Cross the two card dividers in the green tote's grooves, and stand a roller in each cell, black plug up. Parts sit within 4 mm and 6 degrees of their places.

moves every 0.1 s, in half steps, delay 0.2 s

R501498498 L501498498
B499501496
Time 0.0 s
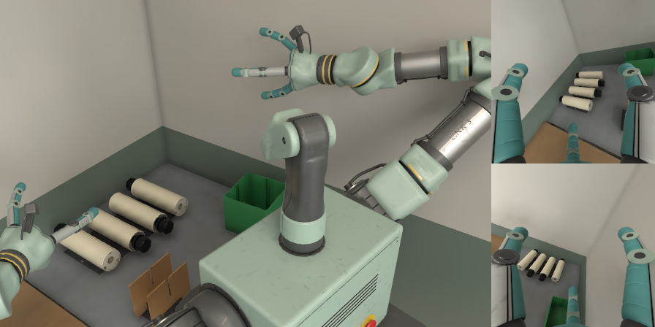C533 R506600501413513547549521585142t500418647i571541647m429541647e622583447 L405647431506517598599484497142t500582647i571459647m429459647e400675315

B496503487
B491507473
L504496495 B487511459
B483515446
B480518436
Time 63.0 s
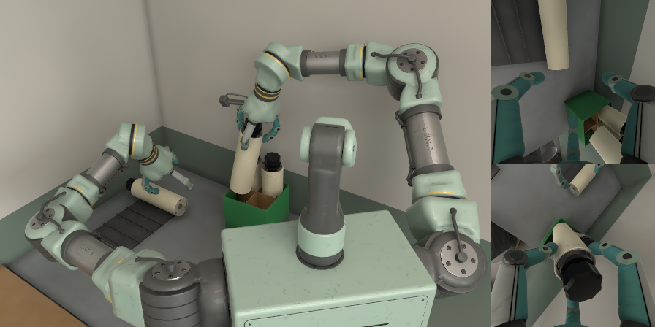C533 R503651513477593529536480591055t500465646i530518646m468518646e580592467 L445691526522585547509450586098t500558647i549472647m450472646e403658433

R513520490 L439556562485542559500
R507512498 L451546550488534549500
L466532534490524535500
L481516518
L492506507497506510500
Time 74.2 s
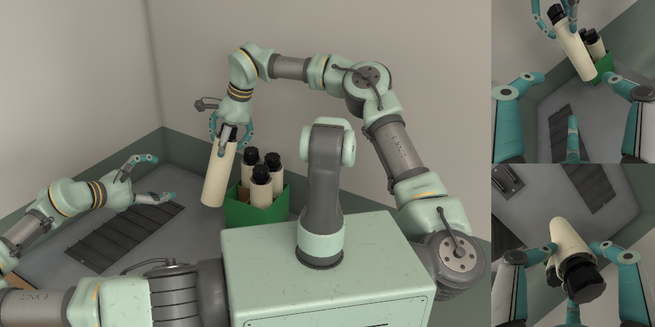C533 R485656514476596512520493598055t500465646i531518646m469518646e560600470 L443667487567532567569505428099t500557647i549471647m450471646e381652381

R522506517523488470500
R521520512514494483500 L504496498
hold
R510508500
R505500496501500498500
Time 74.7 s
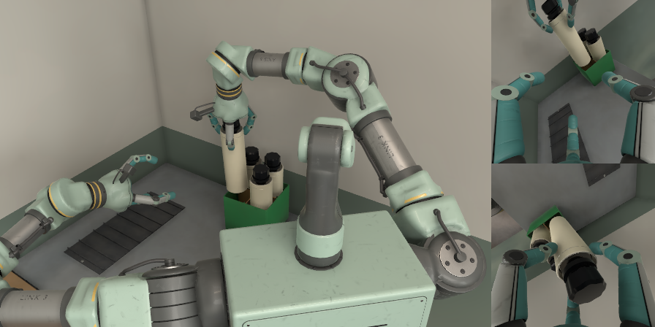C533 R489654519500595532504468595055t500465646i531518646m469518646e550595464 L443667487567532567569505428099t500557647i549471647m450471646e381652381

hold
hold
R504504495498500499500
R505512496496500499500
R504518495e489514504
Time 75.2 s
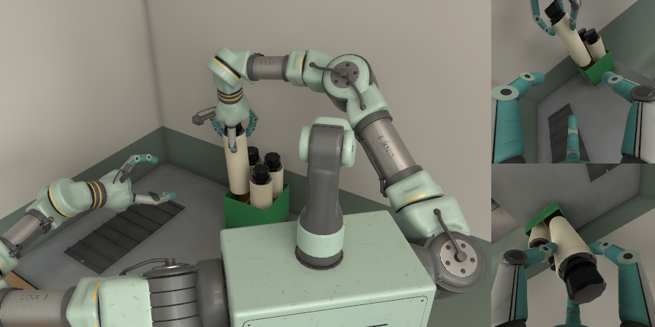C533 R490655520502594533503467594055t500465646i531518646m469518646e551595464 L443667486567532567569505428099t500557647i549471647m450471646e381652380

R502516494e489510501
R498512493
R496510492
R495510494
R498514496499500502500
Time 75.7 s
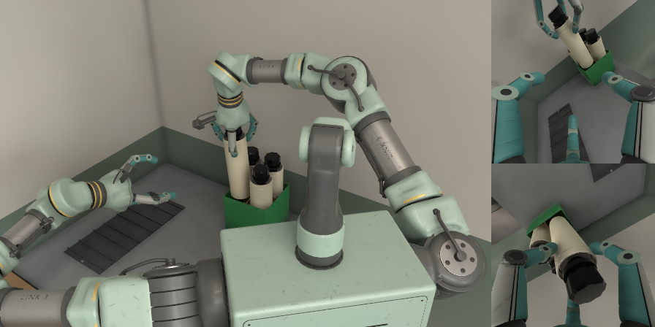C533 R490659519502595531503469595055t500465646i531518646m469518646e550596464 L443667487567532567569505428099t500557647i549471647m450471646e381652381

R508522499498500506500
R519536502497500510500
R523552503497500513500
R522566502497500510500
R516576499
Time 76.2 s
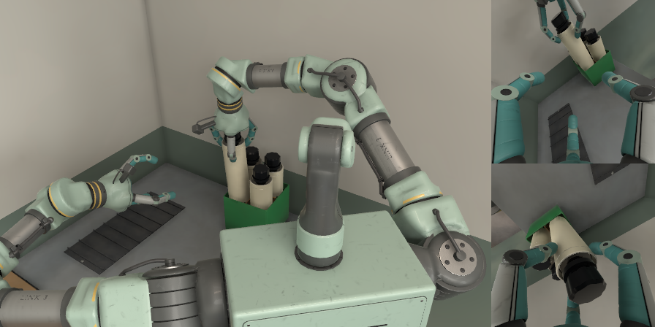C533 R490663519500595530504470595055t500465646i531518646m469518646e551598466 L443667486567532567569505428099t500557647i549471647m450471646e381652381

R508584499
R504580498 L500498497
R502572497
R504556495
R505540496
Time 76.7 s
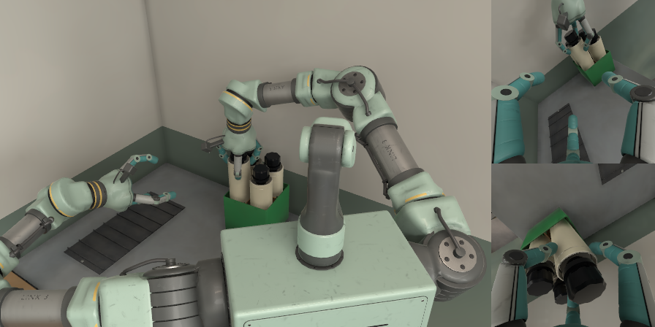C533 R492678520496596529505471596055t500465646i531518646m469518646e556605471 L443667487567532567569505428099t500557647i549471647m450471646e381652380

R505524496
hold
hold
hold
hold
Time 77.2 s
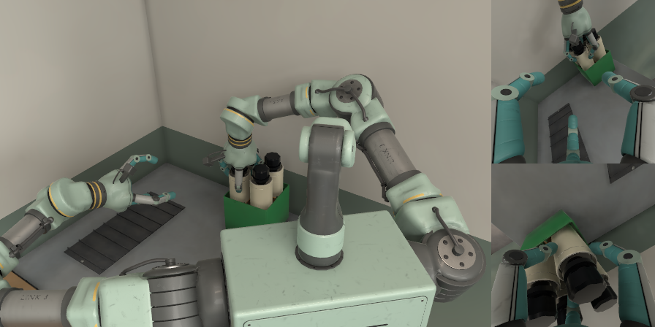C533 R492687520496596529505471596055t500465646i531518646m469518646e556609473 L443667487567532567569505428099t500557647i549471647m450471646e381652380

R501498498t500509498i489494497m511493497
R501500498t500499500i499500500m501500500
Rt500498500i501501500m499501500
Rt500498500i502501500m498501500
Rt500497500i503502500m497502500
R502496497t500494500i505503500m496503500
R504484498t500495500i504502500m496502500
R504466498
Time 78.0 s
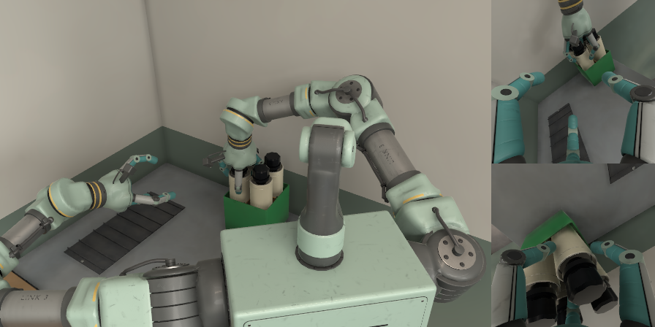C533 R492687520496596529505471596062t500461646i534520646m466520646e556610473 L443667486567532567569505428099t500557647i549471647m450471646e381652380

R504438498
R502416497
R502398497
R503388492
R507388472
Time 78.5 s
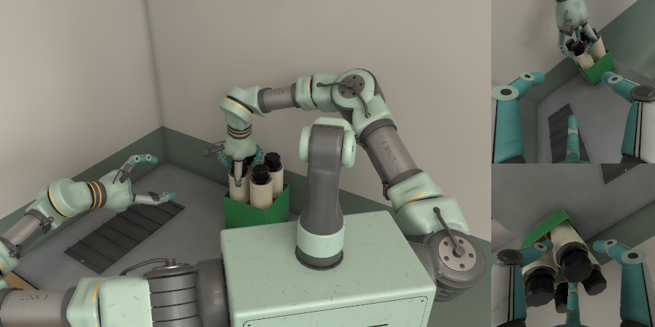C533 R492678520496596529505471596070t500457646i537522646m463521646e557606472 L443667487567532567569505428099t500557647i549471647m450471646e381652380

R510394452t500495500i504502500m496502500
R511414440t500487500i512506500m489507500
R511436443t500486500i513507500m488507500
R508462461
Ri505503500
